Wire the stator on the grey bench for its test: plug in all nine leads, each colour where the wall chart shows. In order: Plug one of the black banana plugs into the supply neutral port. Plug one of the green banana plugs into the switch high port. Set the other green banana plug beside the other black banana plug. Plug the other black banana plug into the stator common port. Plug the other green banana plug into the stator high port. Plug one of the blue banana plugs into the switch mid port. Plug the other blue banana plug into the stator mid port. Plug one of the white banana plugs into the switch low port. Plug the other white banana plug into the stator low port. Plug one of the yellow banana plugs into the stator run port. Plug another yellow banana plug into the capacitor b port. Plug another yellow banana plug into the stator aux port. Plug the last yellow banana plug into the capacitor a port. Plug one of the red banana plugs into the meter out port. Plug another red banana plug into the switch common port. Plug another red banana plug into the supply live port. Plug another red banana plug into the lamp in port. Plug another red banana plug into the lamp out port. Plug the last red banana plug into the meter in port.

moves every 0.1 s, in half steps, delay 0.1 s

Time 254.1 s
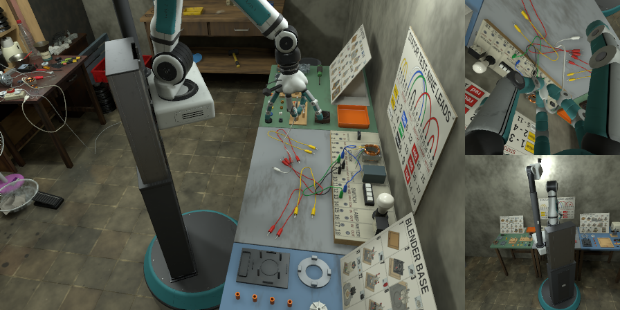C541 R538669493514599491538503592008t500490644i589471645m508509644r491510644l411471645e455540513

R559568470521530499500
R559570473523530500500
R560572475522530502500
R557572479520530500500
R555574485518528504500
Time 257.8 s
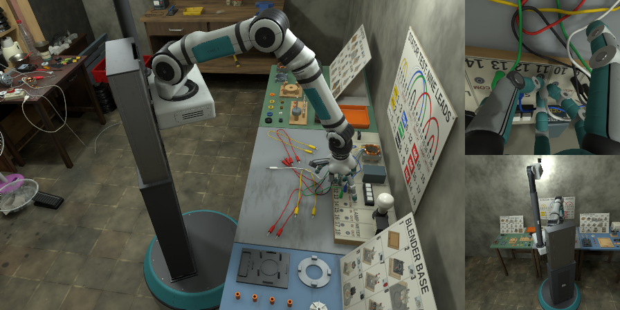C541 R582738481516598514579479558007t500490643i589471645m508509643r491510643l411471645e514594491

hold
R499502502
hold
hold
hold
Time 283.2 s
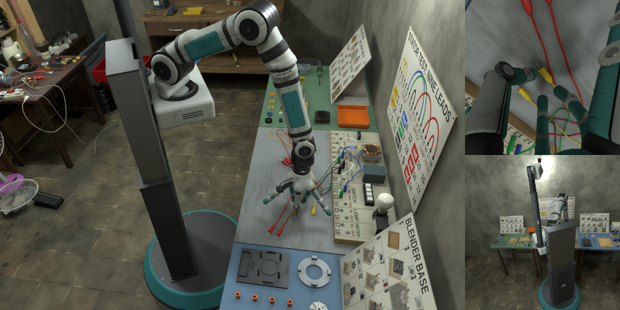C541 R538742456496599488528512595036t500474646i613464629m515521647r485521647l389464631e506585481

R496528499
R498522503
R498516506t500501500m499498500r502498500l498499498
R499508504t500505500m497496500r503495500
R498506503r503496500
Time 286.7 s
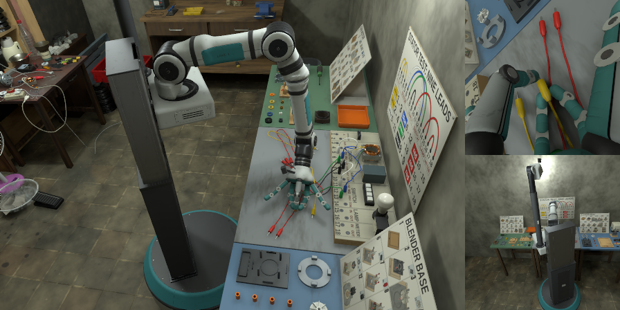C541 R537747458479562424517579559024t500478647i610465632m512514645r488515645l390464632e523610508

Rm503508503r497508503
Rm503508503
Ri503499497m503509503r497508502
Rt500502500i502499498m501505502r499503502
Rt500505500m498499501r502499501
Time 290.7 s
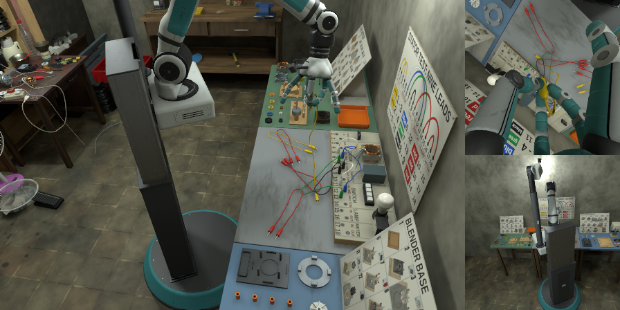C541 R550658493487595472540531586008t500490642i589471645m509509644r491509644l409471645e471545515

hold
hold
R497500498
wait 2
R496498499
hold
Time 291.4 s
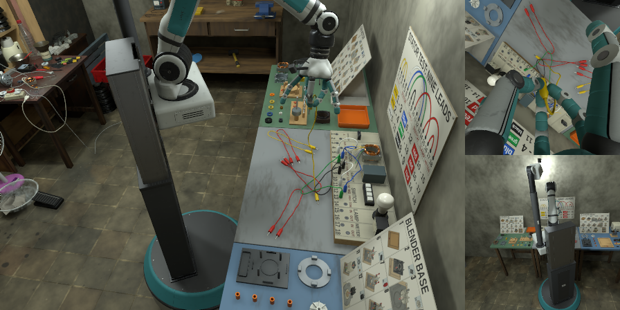C541 R550659493487595471540531586008t500490643i589471645m509509644r491509644l410471645e471545515

hold
Rt500513491m484489488r517488487l501500500
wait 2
R497480498
R495458496
R494446495
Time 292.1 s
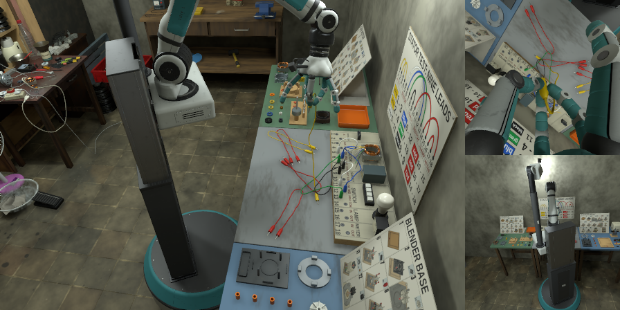C541 R549656492487595471540531586008t500490643i589471645m509509644r491509644l411471645e470545515

R492444494
R494442495
R495442496
R494442495
R492442494m483489487r518488486
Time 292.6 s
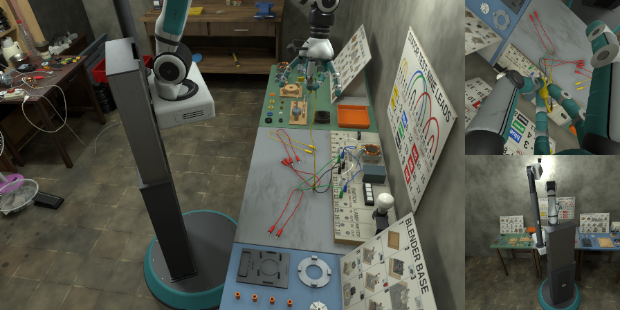C541 R548641491487595472540531586008t500490643i589471645m509509644r491509644l411471645e463542515

R492442494
R494446495
R495452496
R495462496
R497478498
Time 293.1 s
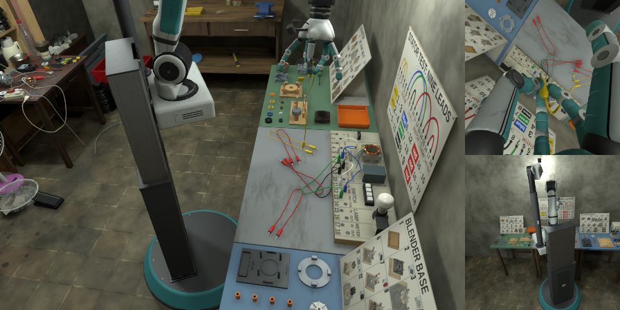C541 R547627491487595472540531586008t500490643i589471645m509509644r491510644l411471645e457540515

R497492498
hold
hold
hold
hold
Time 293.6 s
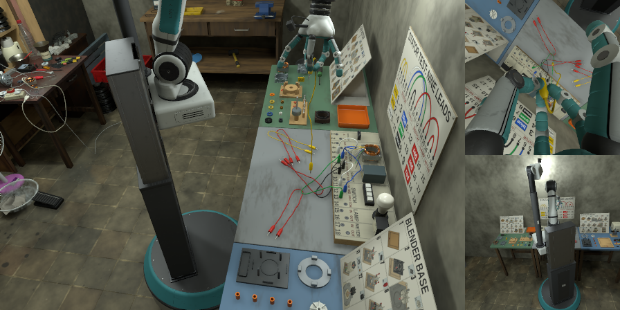C541 R547625490487595472540531586008t500490643i589471645m509509644r491510644l411471645e456540515

hold
hold
Rt500512492m482489487r519488485
hold
hold
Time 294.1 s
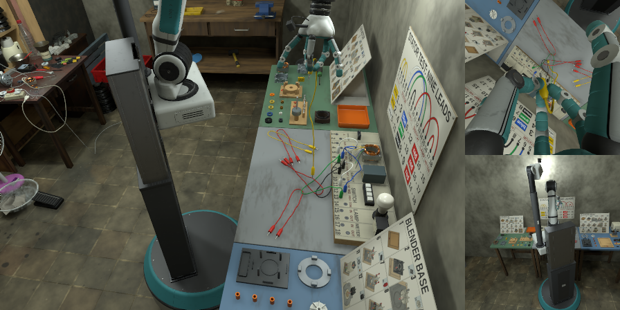C541 R547625490487595471540531586008t500490643i589471645m509509644r491510644l411471645e456540515

hold
hold
hold
hold
hold
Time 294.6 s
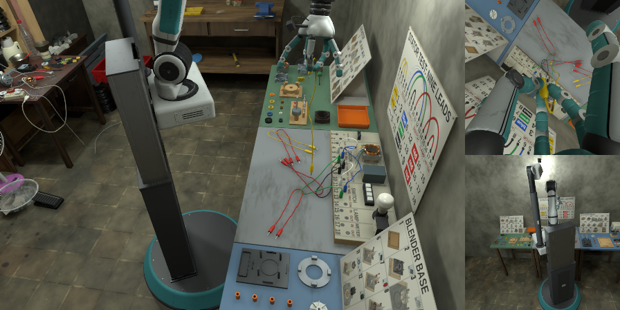C541 R547625490487595471540531586008t500490643i589471645m509509644r491510644l411471645e456540515

hold
hold
hold
hold
hold
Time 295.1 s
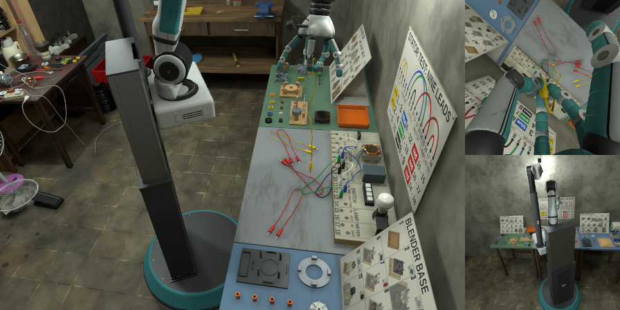C541 R547625490487595471540531586008t500490643i589471645m509509644r491510644l411471645e456540515

hold
hold
hold
hold
hold
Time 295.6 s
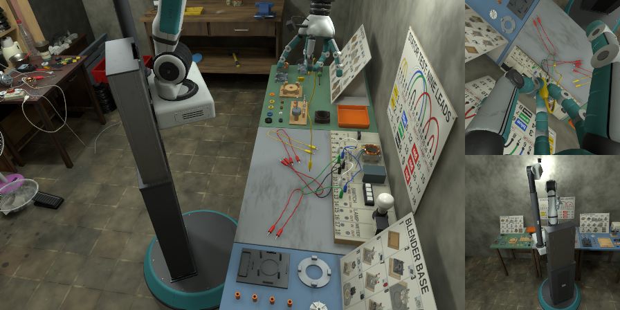C541 R547625490487595471540531586008t500490643i589471645m509509644r491510644l411471645e456540515

hold
Rt500511493m481489486r519487485
hold
hold
hold
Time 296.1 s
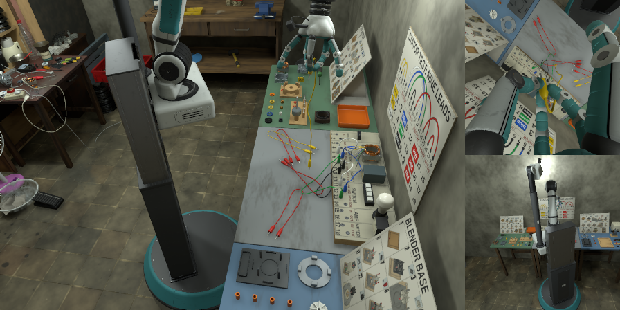C541 R547625490487595471540531586008t500490643i589471645m509509644r491509644l411471645e456540515

hold
hold
hold
hold
hold
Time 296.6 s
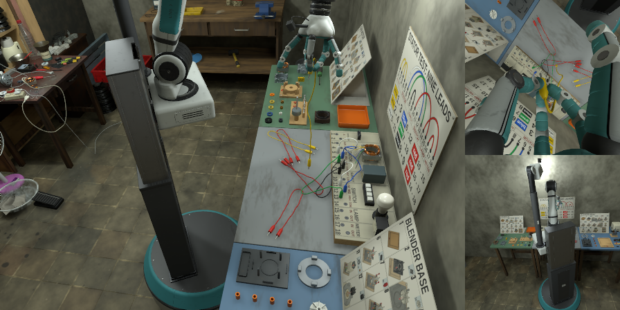C541 R547625490487595471540531586008t500490643i589471645m509509644r491509644l411471645e456540515

hold
hold
hold
hold
hold
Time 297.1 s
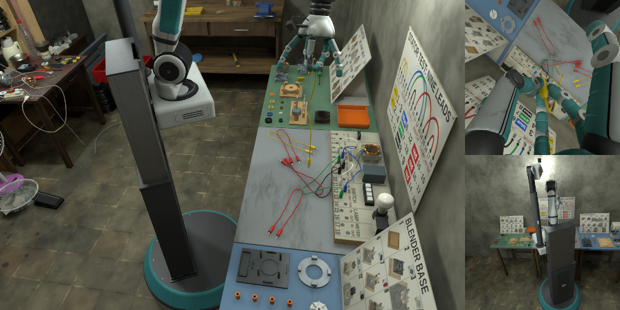C541 R547625490487595471540531586008t500490643i589471645m509509644r491509644l411471645e456540515

hold
hold
hold
hold
hold
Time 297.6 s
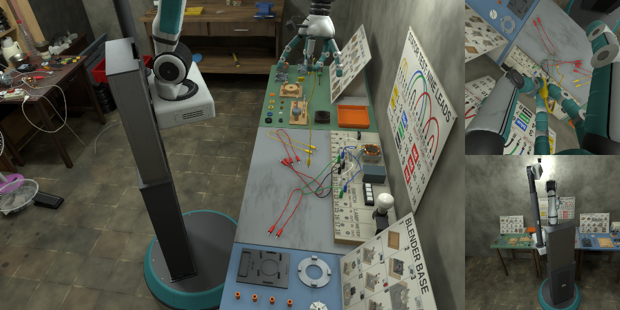C541 R547625490487595471540531586008t500490643i589471645m509509644r491509644l411471645e456540515

hold
hold
hold
hold
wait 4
R484500501499514494500
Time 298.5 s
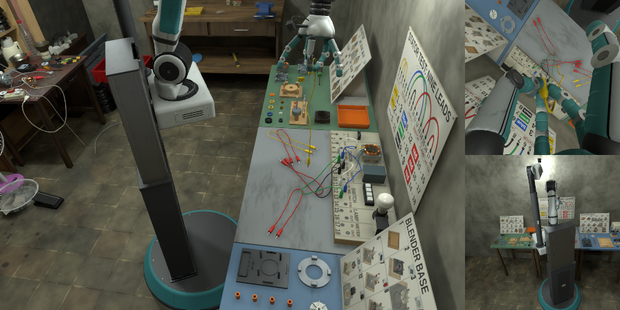C541 R547625490487595471540531586008t500490643i589471645m509509644r491509644l411471645e456540515

R470502502497530490500
R458502505496542489500
R449504506495550491500
R447506507495554494500r520487484
R447506507492556497500
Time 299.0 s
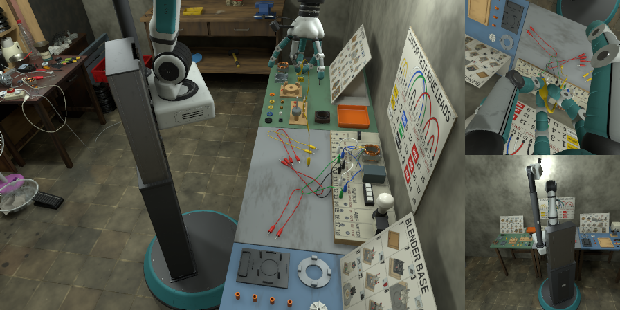C541 R537626492485595473570530565008t500490643i589471645m509509644r491509644l411471645e449539516

R445506505492556494500
R445508508492554491500
R444508510490554490500
R446512511489556491500
R449518511492560491500
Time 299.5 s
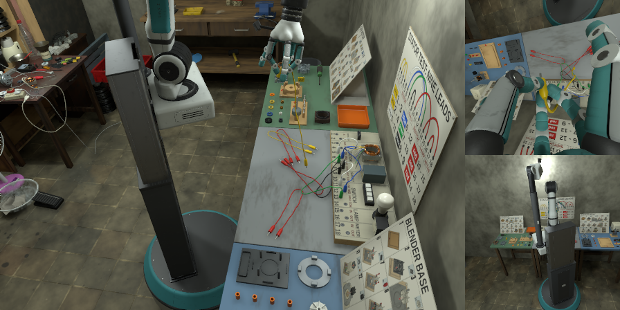C541 R522629495479594474595527518008t500490643i589471645m509509644r491509644l411471645e440538517

R453524512493564492500
R462530516488562493500
R471538521482560494500
R486544522482558491500
R497548523484556482500
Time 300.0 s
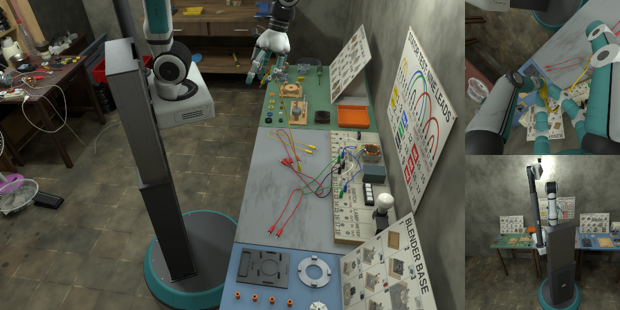C541 R511637500472593477590517460008t500490643i589471645m509509644r491509644l411471645e436538517

R508544522484554478500
R514538521486552479500
R518530516489542484500
R520526513493530487500
R538536522495518486500
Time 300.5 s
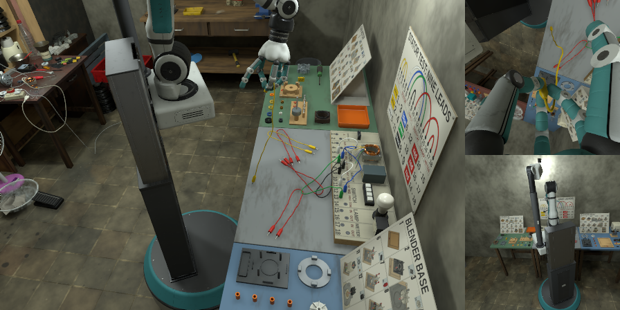C541 R515648505477594476564496423008t500490643i589471645m509509643r491509644l411471645e441538517

R558554533497506485500
R571564535494498478500
R576566536493496469500
R575564533497500462500
R575564531502504461500
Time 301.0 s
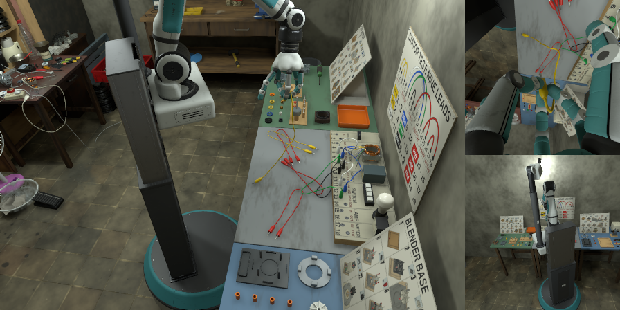C541 R533664514495596471558479421008t500490643i589471645m509509643r491509644l411471645e456540520

R576564529502504471500
R581564530499500482500
R583566529496496489500
R582566528
R580566527498498496500
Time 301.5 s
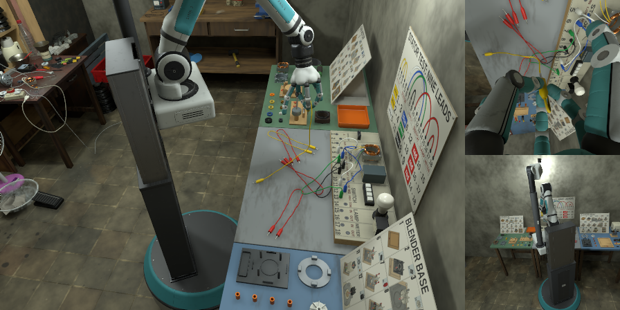C541 R556682523512595470551468420008t500490643i589471645m509509643r491509644l411471645e476548525

R579566526
R577568525t500518487m488487489r512486489
R577572525
R573576524
R568580520
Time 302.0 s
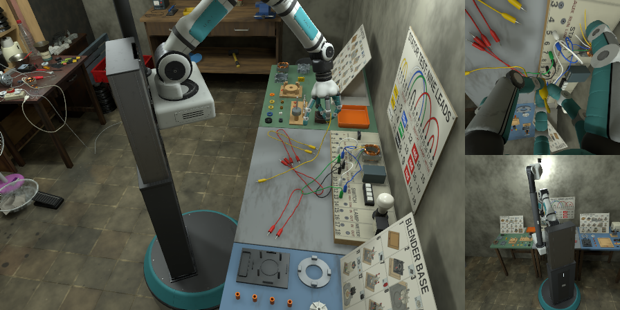C541 R577702530513594469551467421008t500491643i589471645m509509644r491509644l411471645e499566532

R563584516
R557586514
R546580513
R537572508
R526560505
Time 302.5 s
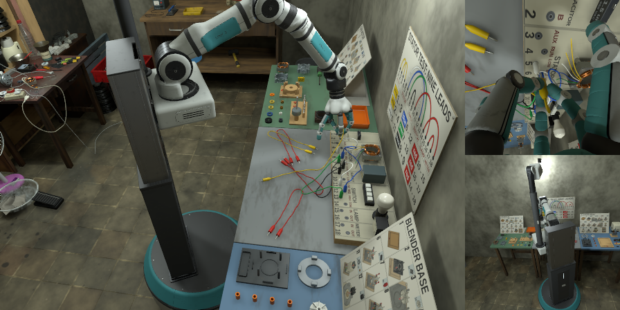C541 R592725535513594469551467421008t500491643i589471645m509509644r490509644l411471645e514590537

R516546502
R507524501
R501506498
hold
hold
hold
